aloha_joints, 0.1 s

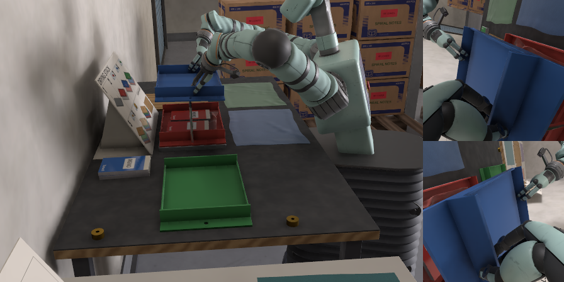R joints 93 62 -50 90 136 -78 -51, 601 -108 1019, 50 19 -84, -35 94 1, 0, tips 12 32 104, 18 45 105, 1 45 105. L joints -22 132 55 123 108 -42 1, 499 168 1019, 50 19 -85, -34 94 1, 0, tips 12 -33 104, 18 -45 106, 2 -45 105. Torso joints 139. Base. Camera 39 1508 1444, 27 -88 -39, -96 -28 -3
[-0.378, 2.310, 0.968, 2.152, 1.892, -0.725, 0.020, 0.00, 0.012, -0.033, 0.104, 0.018, -0.045, 0.106, 0.002, -0.045, 0.105, 1.630, 1.090, -0.869, 1.575, 2.372, -1.360, -0.887, 0.00, 0.012, 0.032, 0.104, 0.018, 0.045, 0.105, 0.001, 0.045, 0.105, 0.139, 0.000, 0.000, 0.000]

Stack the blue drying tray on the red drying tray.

[-0.385, 2.359, 0.964, 2.141, 1.851, -0.692, 0.065, 0.00, 0.017, -0.063, 0.087, 0.016, -0.021, 0.092, 0.004, -0.035, 0.099, 1.613, 1.103, -0.859, 1.560, 2.384, -1.373, -0.913, 0.00, 0.017, 0.062, 0.088, 0.016, 0.025, 0.094, 0.004, 0.033, 0.099, 0.140, 0.000, 0.000, 0.000]
